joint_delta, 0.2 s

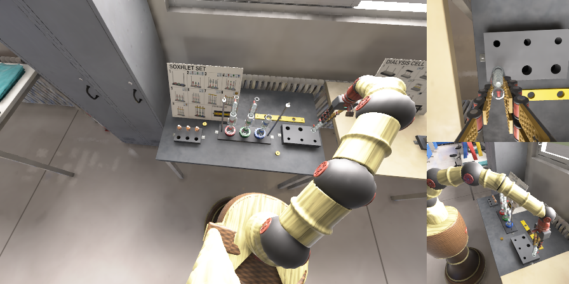R joints 22 50 21 53 0 56 -33, 745 -284 899, 0 0 -100, -19 98 0, 19. Torso joints 268. Base. Camera 39 205 1737, 40 12 -91, 29 -96 0

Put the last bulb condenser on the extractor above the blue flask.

R500480495508502517499495 B500500500
